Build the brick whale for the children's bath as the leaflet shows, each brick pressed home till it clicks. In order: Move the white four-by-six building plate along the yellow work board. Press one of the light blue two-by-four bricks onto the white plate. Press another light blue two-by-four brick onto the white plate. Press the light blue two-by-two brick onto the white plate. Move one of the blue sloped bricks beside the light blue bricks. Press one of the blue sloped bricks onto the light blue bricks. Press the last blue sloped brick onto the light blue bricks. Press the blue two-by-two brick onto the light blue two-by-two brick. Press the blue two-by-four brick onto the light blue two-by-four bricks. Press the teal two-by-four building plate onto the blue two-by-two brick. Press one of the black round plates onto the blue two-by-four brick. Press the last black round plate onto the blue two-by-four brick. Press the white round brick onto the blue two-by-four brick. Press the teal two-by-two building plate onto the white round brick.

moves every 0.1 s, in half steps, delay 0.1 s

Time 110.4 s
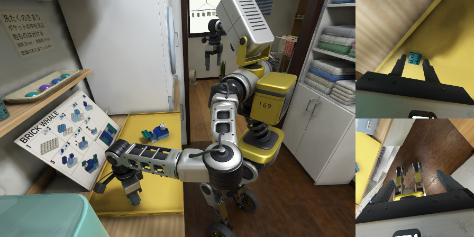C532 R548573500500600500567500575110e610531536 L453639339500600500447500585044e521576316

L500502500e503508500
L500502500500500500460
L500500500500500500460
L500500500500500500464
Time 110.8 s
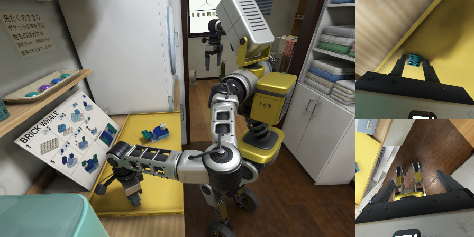C532 R548573500500600500567500575110e610531536 L453640339500600500447500585035e521577317

hold
L500498500
L500486500
L500470503
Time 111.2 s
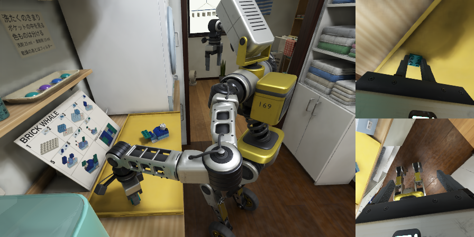C532 R548573500500600500567500575110e610531536 L453639338500600500447500585031e521577316

L505450518
L508436541e493498502
L515432579e483500503
L522436613e465498508
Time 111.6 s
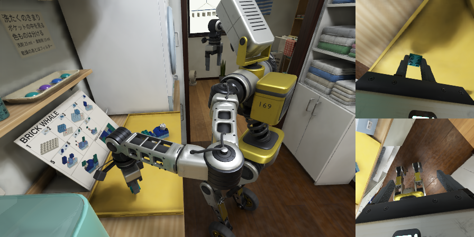C532 R548573500500600500567500575110e610531536 L454628345500600500447500585031e521575316

L525454627e449492512
L526476628501502499500e437490519
L526492628e427490527
L525498630e416490538
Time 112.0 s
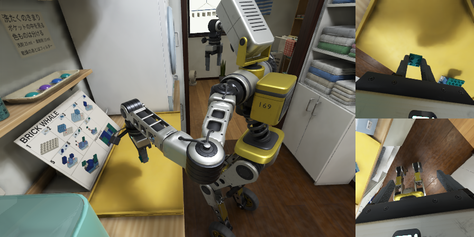C532 R548573500500600500567500575110e610531536 L460620372500600499448500585031e511574319

L526502631500502500500
L526502628
L526502628
L526500628
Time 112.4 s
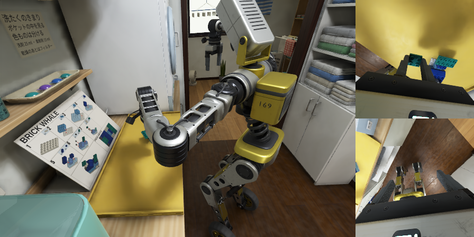C532 R548573500500600500567500575110e610531536 L466620399500600499448501586031e492570330

L525500630503502500500
L525500624
L518502593
L511502558
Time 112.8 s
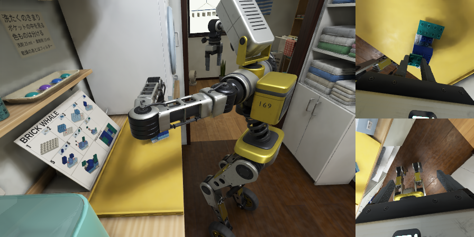C532 R548573501500600500567500575110e610531536 L472620426500600499449501586031e472566351

L503506525
L500512508
hold
L499506499
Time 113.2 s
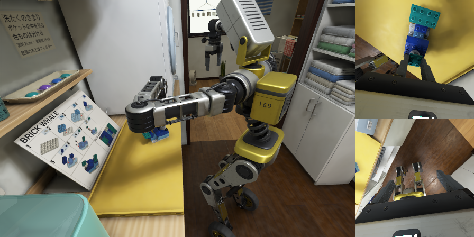C532 R548573500500600500567500575110e610531536 L473621431500600500449500586031e468566359

hold
hold
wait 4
L503502500
L503506500
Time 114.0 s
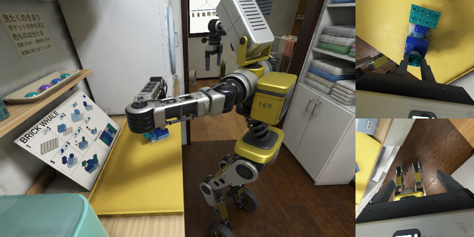C532 R548573500500600500567500575110e610531536 L472622431500600500449500586031e468566359

L500508500
L500508500
L500512500
L500518500
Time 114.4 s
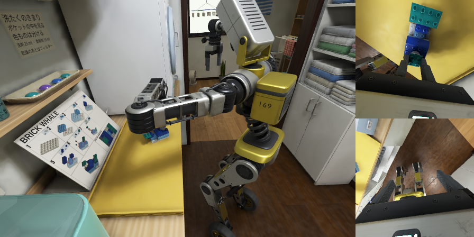C532 R548573500500600500567500575110e610531536 L473623431500600500449500586031e468567359

L500522500500500497500
L500524500
hold
hold
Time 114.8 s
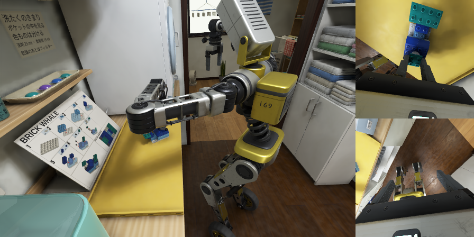C532 R549573500500600500567500575110e610531536 L473624431500600500449500586031e468567359

hold
L500516500
L500506500
L500502500
L500500500500500500510
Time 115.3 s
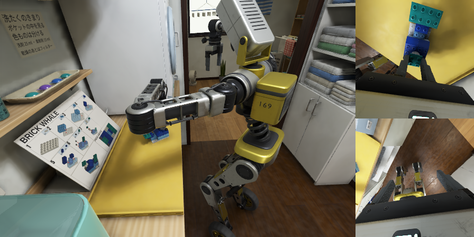C532 R548574500500600500567500575110e610531536 L473624431500600500449500586031e468567359

L500500500500500500509
L500496500
L500484500
L500468500500500500515
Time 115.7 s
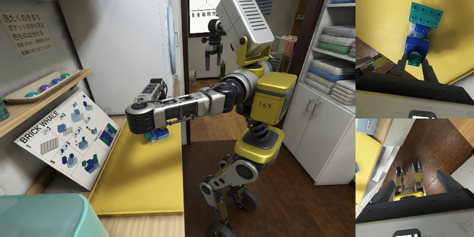C532 R548573500500600500567500575110e610531536 L473623431500600500449500586040e468567359

L497450492
L488436478
L469430445
L449434412
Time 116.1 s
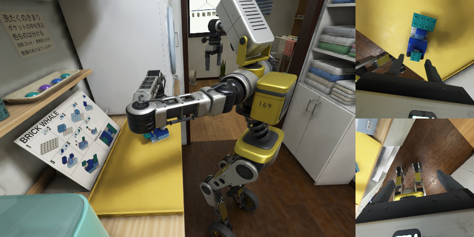C532 R548573501500600500567500575110e610531536 L471614429500600500449500586055e469565357

L436446385
L433462379
L446480403
L464494437
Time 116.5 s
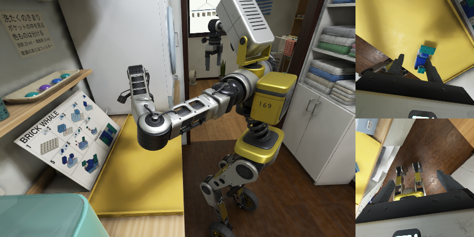C532 R548573500500600500567500575110e610531536 L457601404501600501449500586055e480566340

L481502471
L494502492
hold
hold
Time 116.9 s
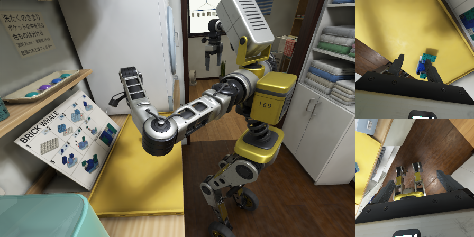C532 R548573500500600500567500575110e610531536 L454601398501600500449500586055e484567336

hold
hold
hold
hold
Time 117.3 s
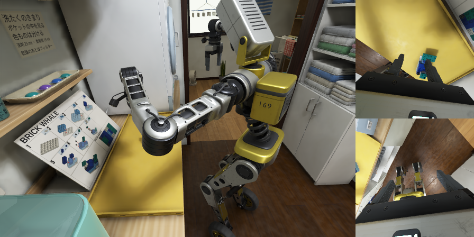C532 R548573500500600500567500575110e610531536 L454601398500600500449500586055e484567336

hold
hold
hold
hold
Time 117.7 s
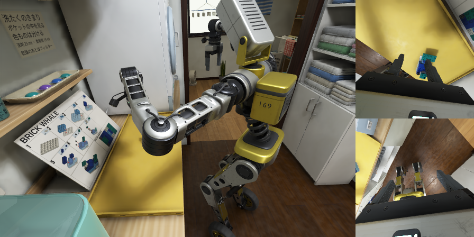C532 R548573500500600500567500575110e610531536 L454601398500600500449500586055e484567336

done
